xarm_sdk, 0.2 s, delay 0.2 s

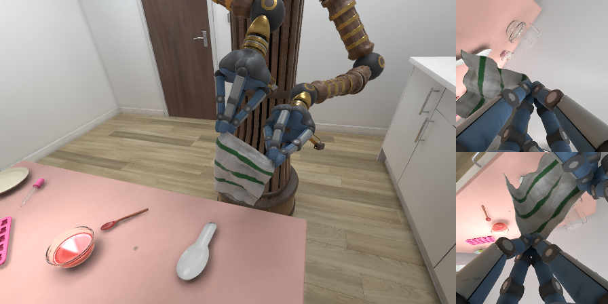R 727 206 1073, 66 -11 -74, 72 35 59, 0, tips 0 -10 182, 10 0 184, -2 10 183, -11 0 184. L 712 323 1003, 98 -1 -18, 3 99 10, 0, tips 0 10 183, 11 0 184, 0 -8 183, -11 1 181. Camera 1124 435 1309, -72 -41 -56, -46 89 -7
right.set_servo_cartesian([726.6, 206.0, 1072.8, 141.5, 18.1, 102.2])
right.set_gripper_position(0)
right.move_thumb(0.0, -10.0, 181.7)
right.move_index(10.1, -0.3, 183.8)
right.move_middle(-1.9, 9.5, 183.4)
right.move_ring(-11.4, -0.3, 184.1)
left.set_servo_cartesian([712.1, 322.6, 1002.9, 151.4, 78.3, 150.3])
left.set_gripper_position(0)
left.move_thumb(0.0, 9.7, 183.2)
left.move_index(11.1, 0.5, 183.8)
left.move_middle(-0.2, -7.5, 182.5)
left.move_ring(-11.0, 1.1, 181.2)

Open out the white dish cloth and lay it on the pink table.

right.set_servo_cartesian([705.5, 212.5, 1045.0, 136.0, 21.9, 117.2])
right.move_thumb(0.0, 9.1, 170.8)
right.move_index(-19.0, 0.4, 168.5)
right.move_middle(-0.5, -18.4, 168.3)
right.move_ring(18.8, 0.2, 168.1)
left.set_servo_cartesian([685.7, 343.2, 1004.8, 138.9, 61.5, 130.5])
left.move_thumb(0.0, -11.5, 171.7)
left.move_index(-16.4, 0.1, 168.1)
left.move_middle(0.0, 17.8, 168.2)
left.move_ring(12.7, -0.1, 165.7)
